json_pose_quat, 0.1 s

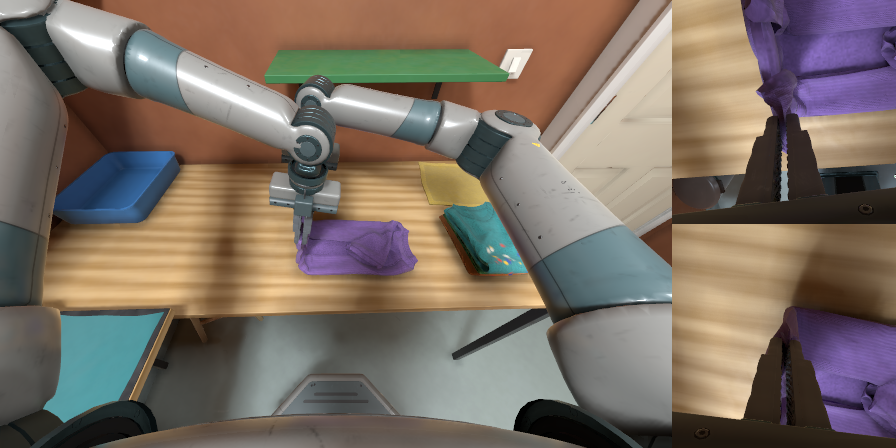R 603 83 131, 0 17 -99, -2 -98 -17, 6. L 462 84 130, 0 18 -98, -2 -98 -18, 6. Base. Head 0 49. Camera 134 2 556, 66 0 -75, 0 -100 0
{"right": {"position": [0.603, 0.083, 0.131], "rotation": [0.086, -0.996, 0.010, 0.001], "gripper": 0.006}, "left": {"position": [0.462, 0.084, 0.130], "rotation": [0.089, -0.996, 0.011, 0.002], "gripper": 0.006}, "base": [0.000, 0.000, 0.000], "head": [-0.002, 0.851]}

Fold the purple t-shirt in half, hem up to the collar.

{"right": {"position": [0.603, 0.084, 0.131], "gripper": 0.007}, "left": {"position": [0.462, 0.085, 0.130], "gripper": 0.007}, "base": [0.000, -0.023, 0.001], "head": [-0.004, 0.851]}
